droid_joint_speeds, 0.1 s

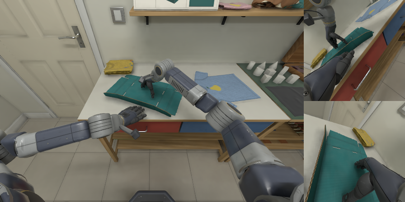R joints 5 73 -61 52 55 -63 4, 665 25 835, 1 1 -100, 82 58 1, 96, tips 18 -9 123, 21 106 124, 5 102 127, -13 107 122, -28 104 102. L joints 52 72 -101 123 34 -64 57, 436 92 799, 9 -4 -99, -92 39 -10, 29, tips 55 -104 74, 26 -144 97, 4 -153 102, -18 -145 97, -40 -123 85. Torso joints 452. Base. Head 0 46. Camera 116 1 1315, 69 0 -72, 0 -100 0

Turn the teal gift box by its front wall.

[0.22, 0.11, 0.11, 0.18, 0.23, -0.24, -0.26, 0.00, -0.009, -0.025, -0.005, 0.000, 0.000, 0.000, 0.000, 0.000, 0.000, 0.000, 0.000, 0.000, 0.000, 0.000, 0.000, 0.01, 0.13, 0.18, 0.03, 0.23, -0.05, -0.07, 0.70, 0.000, 0.000, 0.000, 0.000, 0.000, 0.000, 0.000, 0.000, 0.000, 0.000, 0.000, 0.000, 0.000, 0.000, 0.000, 0.001, 0.000, 0.000, 0.00, 0.00, 0.00]
